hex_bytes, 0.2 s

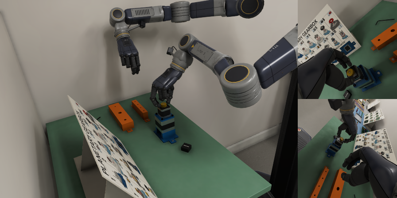R -97 370 967, 0 100 0, 36 0 -93, 14, tips 15 32 124, 23 61 126, 6 61 125, -10 40 66, -22 39 60. L 15 450 805, -3 100 -4, 90 4 44, 28, tips 15 -25 124, 25 -66 125, 6 -70 125, -10 -42 61, -21 -41 55. Base. Camera 607, -4 47 88, 100 9 0

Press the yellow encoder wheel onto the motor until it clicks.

800800800800800800DAF8008008008008008008008008008008008008008008007FC7FD801800800800AE27FE7FE80D7F081480180081180D80080080C7FF80480D800800800
